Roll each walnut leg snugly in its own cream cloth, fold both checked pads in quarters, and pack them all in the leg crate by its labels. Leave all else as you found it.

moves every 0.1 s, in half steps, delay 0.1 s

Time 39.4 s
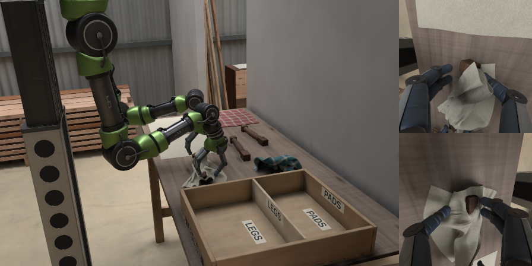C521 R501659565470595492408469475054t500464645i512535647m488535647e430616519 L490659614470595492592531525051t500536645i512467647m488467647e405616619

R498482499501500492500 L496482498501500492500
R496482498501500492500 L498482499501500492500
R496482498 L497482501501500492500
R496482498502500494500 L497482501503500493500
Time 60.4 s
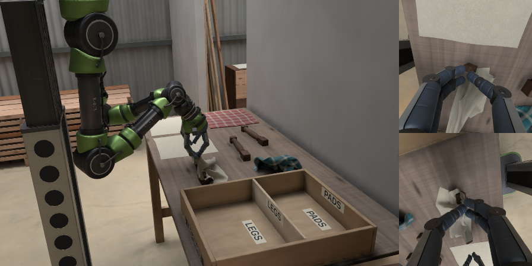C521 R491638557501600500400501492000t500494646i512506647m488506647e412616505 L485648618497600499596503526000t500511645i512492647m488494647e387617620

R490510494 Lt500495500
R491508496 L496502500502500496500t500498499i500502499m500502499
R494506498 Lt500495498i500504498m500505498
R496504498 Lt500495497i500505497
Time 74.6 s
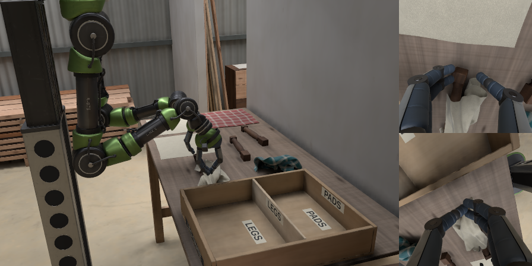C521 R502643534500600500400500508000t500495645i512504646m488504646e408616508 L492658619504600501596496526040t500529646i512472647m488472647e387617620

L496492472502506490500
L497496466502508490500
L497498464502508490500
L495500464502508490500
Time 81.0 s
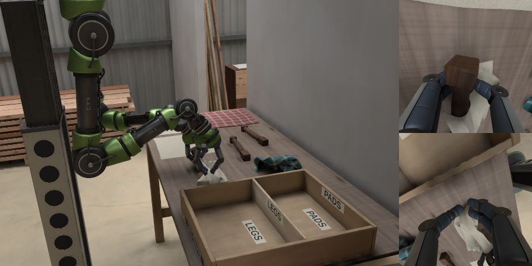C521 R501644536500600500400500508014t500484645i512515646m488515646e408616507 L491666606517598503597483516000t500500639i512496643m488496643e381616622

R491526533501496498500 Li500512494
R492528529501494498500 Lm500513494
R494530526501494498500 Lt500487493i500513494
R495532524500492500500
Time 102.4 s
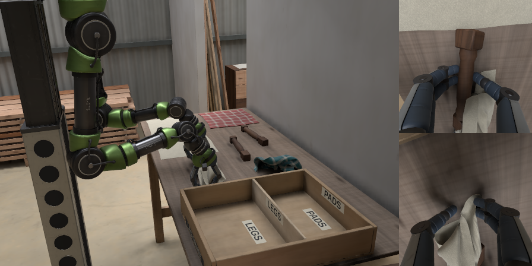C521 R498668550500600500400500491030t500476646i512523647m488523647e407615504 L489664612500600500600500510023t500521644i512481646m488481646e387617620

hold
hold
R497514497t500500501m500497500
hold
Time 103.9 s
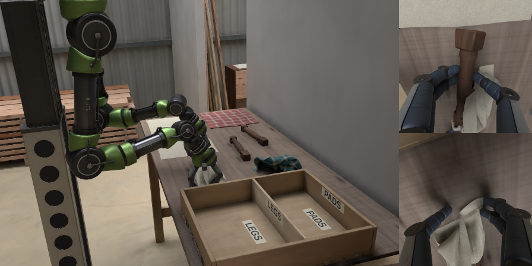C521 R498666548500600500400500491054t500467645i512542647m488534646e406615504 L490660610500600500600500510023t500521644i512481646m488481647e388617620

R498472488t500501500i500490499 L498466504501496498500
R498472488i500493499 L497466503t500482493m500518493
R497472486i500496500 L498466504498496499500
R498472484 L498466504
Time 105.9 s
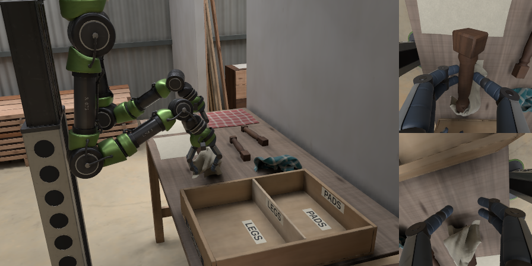C521 R498644541501600500400500491046t500468645i512531647m488531646e405615505 L489635614500600500598500519023t500521644i512481646m488481647e395617619

hold
hold
R497498501
hold
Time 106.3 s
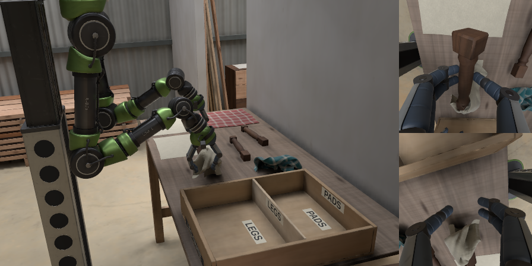C521 R498643541500600500400500491046t500468645i512531647m488531646e406615506 L489634614500600500598500519023t500521644i512481646m488481647e395617619

hold
L497498501499500497500
hold
hold
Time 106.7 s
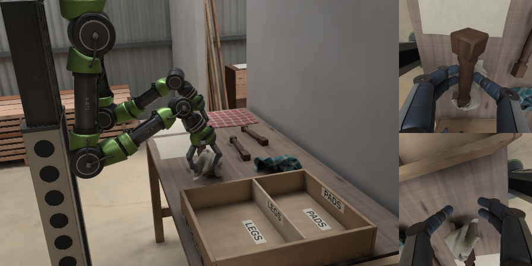C521 R498643541500600500400500491046t500468645i512531647m488531646e406615506 L489634614500600500598500519023t500521644i512481646m488482646e395617619

L498498499500500500500t500481493i500517494m500513495
hold
hold
hold
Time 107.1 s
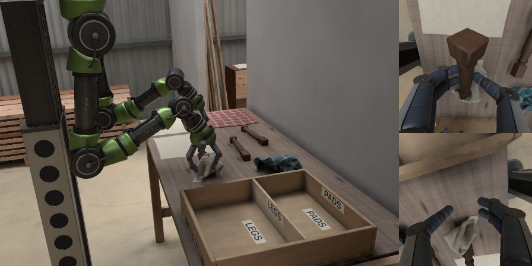C521 R498643541500600500400500491046t500468645i512531647m488531646e406615506 L489634614500600500598500520022t500521645i512481646m488484645e395617619

hold
hold
hold
hold
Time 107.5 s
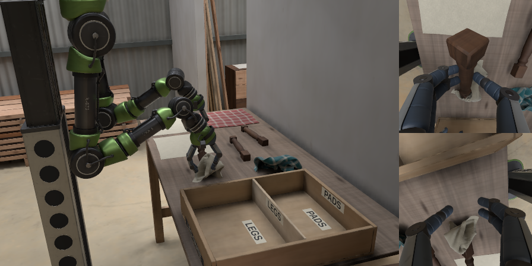C521 R498643541500600500400500491046t500468645i512531647m488531646e406615506 L489634614500600500598500520022t500521645i512481646m488484645e395617619

hold
hold
hold
hold
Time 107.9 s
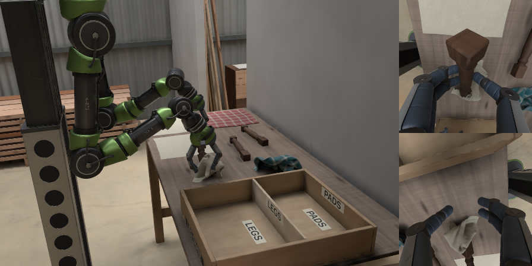C521 R498643541500600500400500491046t500468645i512531647m488531646e406615506 L489634614500600500598500520021t500521645i512481646m488484645e395617619

hold
R498500506t500505500i500495500m500495500 Lm500511496
R497502512
R494504521500498500500t500505500i500495500m500495500
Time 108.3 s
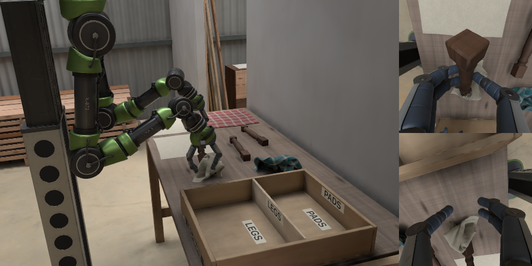C521 R498643542500600500400500491044t500469645i512530647m488530646e406615506 L489634614500600500598500520021t500521645i512481646m488485645e395617619

R492506529500496500500t500505500i500495500m500495500
R491510537500494500500t500505500i500495500m500496500
R491514544500494500500t500505500i500495500m500496500
R492516546500494500500t500505500i500495500m500496500
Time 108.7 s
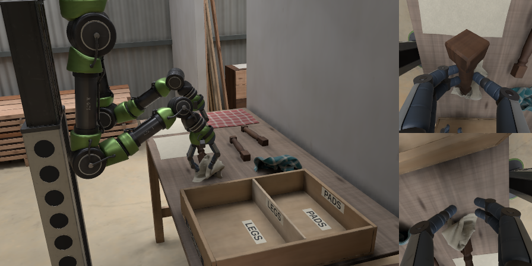C521 R497644546500600499401500489031t500476645i512523647m488524646e407615505 L489634614500600500598500520021t500521645i512481646m488485645e395617619

R491518548502494501500t500505500i500495500m500496500
R492522546502494501500t500505500i500495500m500496500
R491524544502494501500t500505500i500495500m500496500
R491526542500494500500t500505500i500495500m500496500
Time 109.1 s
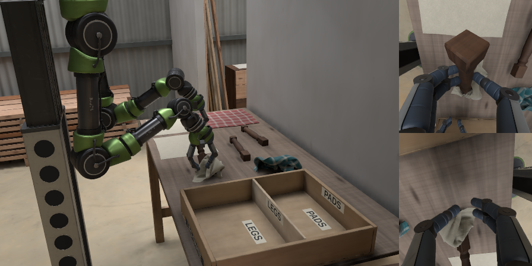C521 R496647554500600500401500486020t500482645i512517647m488519646e410616505 L489634614500600500598500520021t500521645i512481646m488485645e395617619

R492526540501494498500t500505500i500495500m500496500
R494528541501492498500t500505500i500495500m500496500
R495530539t500505500i500495500m500496500
R495536539500492500500t500505500i500495500m500496500 Li500518493m500510497
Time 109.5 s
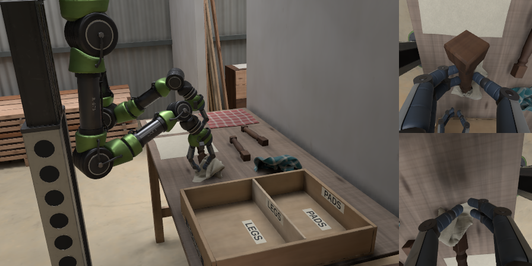C521 R495652561500600500402500482008t500488645i512512647m488515646e412616505 L489634614500600500598500520021t500521645i512481646m488485645e395617619

R495540534t500505500i500495500m500495500
R495542528502494501500t500504500i500495500m500495500
R496542520m500495500
R497540514m500495500
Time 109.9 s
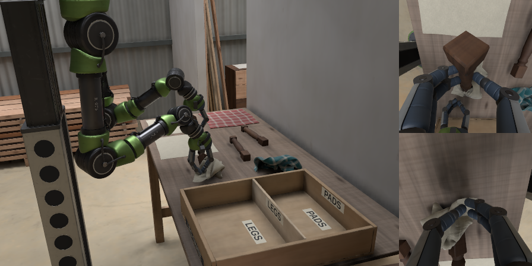C521 R494659567500600500402500479000t500494646i512506647m488510647e414616506 L489634614500600500598500520021t500521645i512481646m488485646e395617619

R497536507500498500500t500502499i500498499m500499499
R498530506t500505498i500496498m500498499
R499522502t500506498i500495498m500498499
R499512502t500503499i500497499m500499500
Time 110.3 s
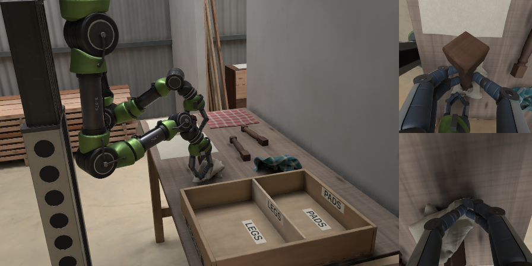C521 R494665569500600500403500477000t500495645i512504647m488506646e414616506 L489634614500600500598500520021t500521645i512481646m488485646e395617619

hold
R498500499t500504498i500496498m500498499
Rt500505498i500495498m500497499
hold
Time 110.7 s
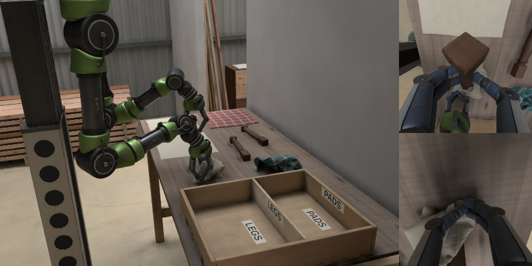C521 R494667569500600500403500477000t500496645i512504647m488506646e414616506 L489634614500600500598500520021t500521645i512481646m488485646e395617619

hold
hold
hold
hold
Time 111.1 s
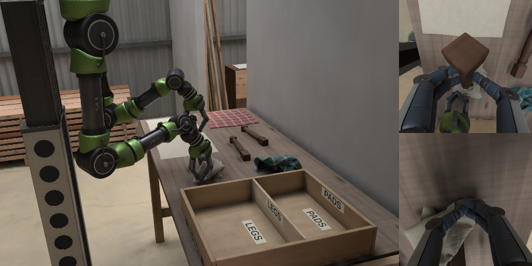C521 R494667569500600500403500477000t500497645i512504647m488506646e414616506 L489634614500600500598500520021t500521645i512481646m488485646e395617619

hold
R498502504
R498504506
R497504507
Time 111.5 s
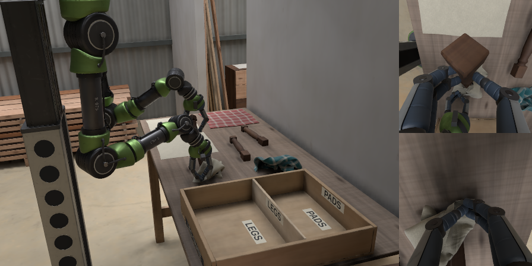C521 R494667569500600500403500477000t500497645i512504647m488506646e414616506 L489634614500600500598500520021t500521645i512481646m488485646e395617619

R497504507
hold
hold
hold
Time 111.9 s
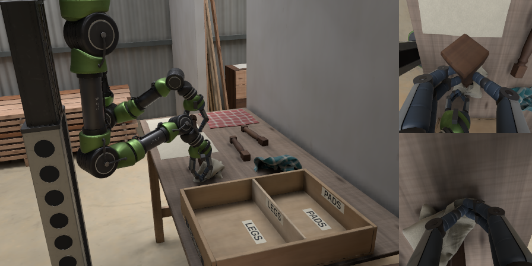C521 R494668570500600500403500477000t500497645i512504646m488506646e415616506 L489634614500600500598500520021t500521644i512481646m488486646e395617619

Li500519492m500508497
hold
hold
R497504501
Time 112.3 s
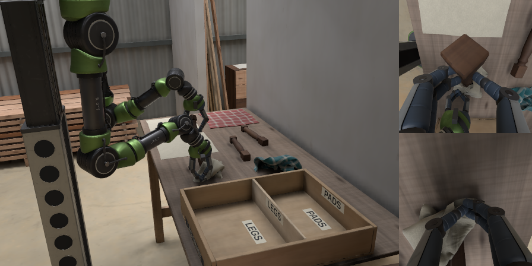C521 R494668570500600500403500477000t500497645i512504646m488506646e415616506 L489634614500600500598500520021t500521644i512481646m488486646e395617619

R497510501
R497516501
R498520499
R498522499
hold
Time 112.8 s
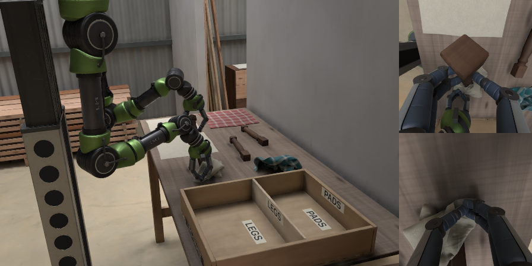C521 R494668571501600500403501477000t500497644i512504646m488506646e415616507 L489634614500600500598500520021t500521644i512481646m488486646e395617619

R496524498
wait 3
R496524498 L501498503t500477490i500523490m500511496
L503496503t500476489m500512495
L501494507t500475489i500524489m500513495
L501492509i500525489
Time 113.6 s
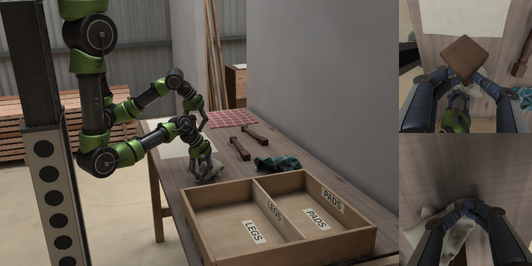C521 R494668571501600500403501477000t500498644i512504646m488505645e415616507 L489633614500600500598500519020t500520644i512481646m488486646e395617619

L500492511
L500492511
L500492511500498500500
L499490513
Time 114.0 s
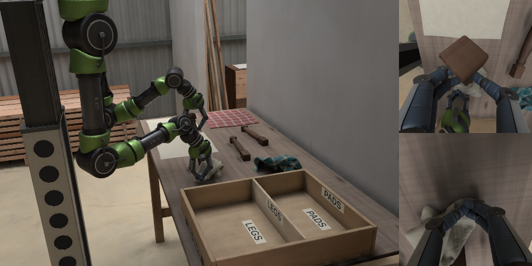C521 R494668571501600500403501477000t500498644i512504646m488505645e415616507 L488632615500600500598500520020t500520644i512481646m488486646e395617619

L499490513
L499490513
L499490513
L499490513
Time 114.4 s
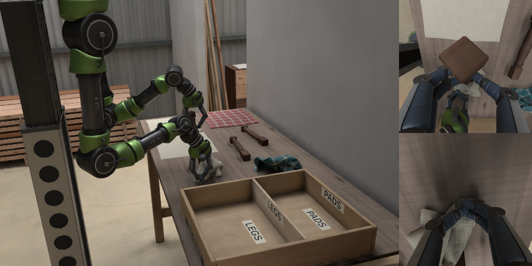C521 R494668571501600500403501477000t500498644i512504646m488505645e415616507 L488631617500600501598500521020t500520644i512481646m488486646e396617619

L500490511
L499490513
L499490513
L499490513
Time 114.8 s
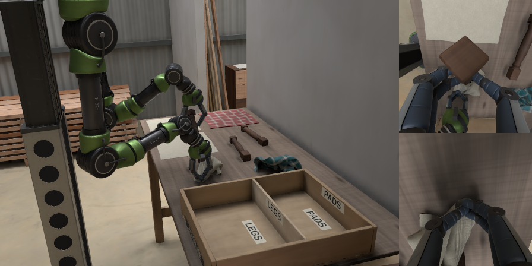C521 R494668571501600500403501477000t500498644i512503645m488505645e415616507 L488629619500600500598500520020t500520644i512481646m488486646e396617619

L499490513
L501490513500498500500
L500488515
L501488513
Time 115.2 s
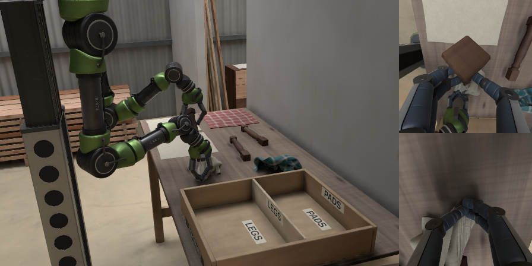C521 R494668571501600501403501477000t500498644i512503645m488505645e415616507 L487628621500600500598500520020t500520644i512481646m488486646e397617619

L499490513
L500492511
R496526494
hold
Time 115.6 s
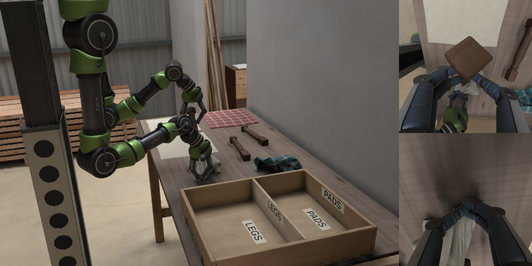C521 R494668571501600501403501477000t500498644i512503645m488505645e415616507 L487627622500600500598500521020t500519644i512481646m488485646e397617619

hold
hold
hold
hold
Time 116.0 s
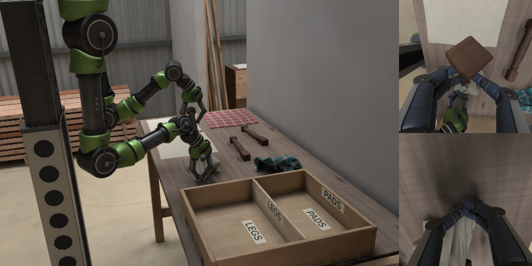C521 R494668571501600501403501477000t500498644i512503645m488505645e415616507 L487627622500600500598500521020t500519644i512481646m488485646e397617619

hold
hold
hold
hold
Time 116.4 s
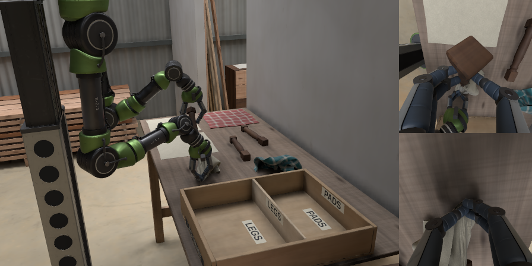C521 R494668571501600501403501477000t500498644i512503645m488505645e415616507 L487627622500600500598500521020t500519644i512481646m488485646e397617619

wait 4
Lt500477490i500526488m500515494
hold
hold
hold
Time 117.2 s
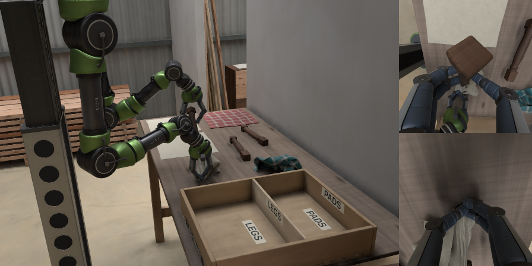C521 R494668571501600501403501477000t500498644i512503645m488505645e415616507 L487627623500600500598500521020t500519644i512481646m488485646e397617619

hold
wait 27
L500494504
L501492507
L501490509
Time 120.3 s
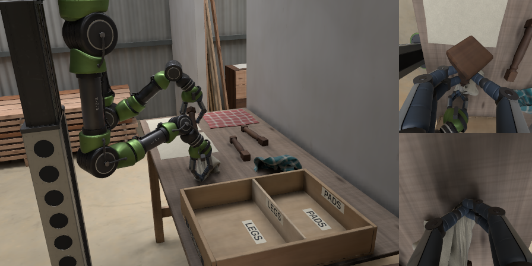C521 R494668571501600501403501477000t500498644i512503645m488505645e415616507 L487627623500600500598500521020t500519644i512481646m488485646e397617619

L500488511
L499486513502498501500t500478491i500526487
L500484515
L500484515501496498500i500527487m500513495
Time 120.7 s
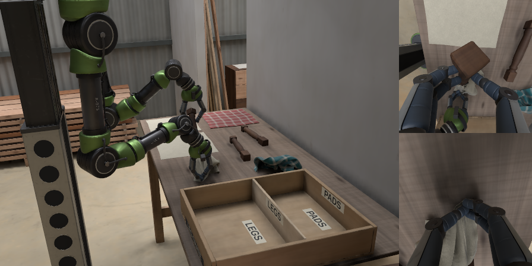C521 R494668571501600501403501477000t500498644i512503645m488505645e415616507 L487626624500600500598500521011t500515643i512485645m488489644e397617619

L500488511500496500500t500487494i500508499m500512495
L500494506t500489495i500505501
L500496504t500508507i500491508m500495505
Lt500508507i500494506m500496505
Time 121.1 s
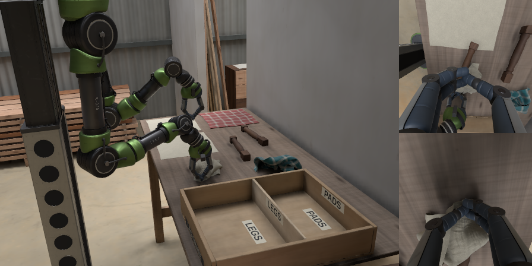C521 R494668571501600501403501477000t500498644i512503645m488505645e415616507 L487623626500600500597500523000t500503639i512497641m488497642e399616620

Lt500505505i500496504
Lt500499502i500502501m500502501
R495522491 Lt500496500i500504500
R495516491 Lt500494497i500504498m500505498
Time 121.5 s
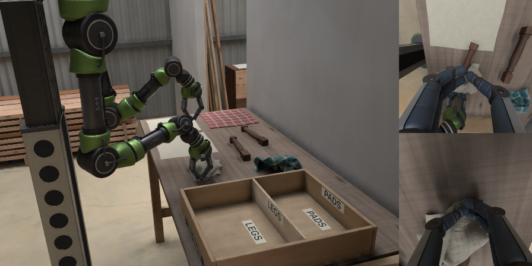C521 R494668571501600501403501477000t500498644i512503645m488505645e415616507 L487623626500600500597500523000t500508646i512493646m488494647e399617620

R495512491 Lt500484492i500512495m500513494
Lt500477486i500518491m500519490
R496510494 Lt500480488i500516492m500517491
R496510494 Lt500488493i500510495m500511494
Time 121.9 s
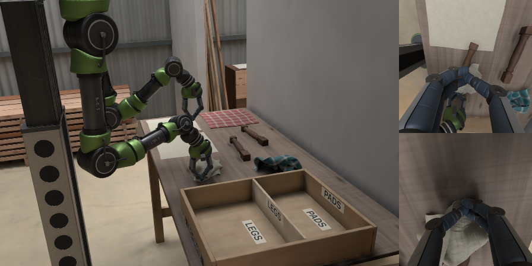C521 R494668571501600501403501477000t500497644i512503646m488505646e415616507 L487623626500600500597500523000t500502642i512498645m488499645e399617620

R496510494 Lt500495497i500504498m500505497
Lt500502500i500499500m500501500
Lt500503501i500497501m500499501
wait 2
R496508494 L500506496t500501501m500499500
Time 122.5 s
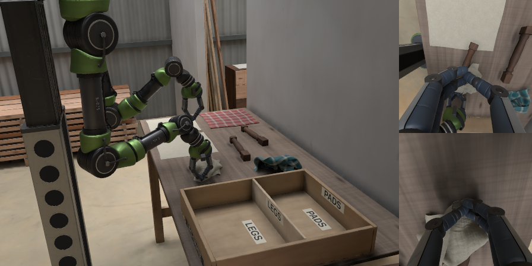C521 R494668571501600500403501477000t500497644i512503646m488505646e415616507 L487623626500600500597500523000t500505644i512496645m488497646e399617620

L500514489500502500500t500508502i500492502m500492501
L502524484500504500500t500519502i500481502m500480501
L503534477500506500500t500524501i500476501m500475501
L504544474500508500500t500519500m500480500
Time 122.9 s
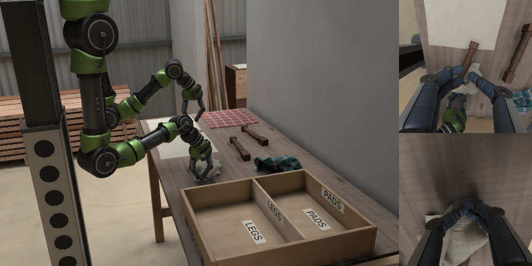C521 R494668571500600500403500477000t500497645i512503646m488506646e415616507 L487626625500600500598500522016t500517646i512484647m488485647e398617620

L506552470500508500500
L507556468500508500500t500504500
L507560468500510500500t500501500m500499500
L507560468501510498500
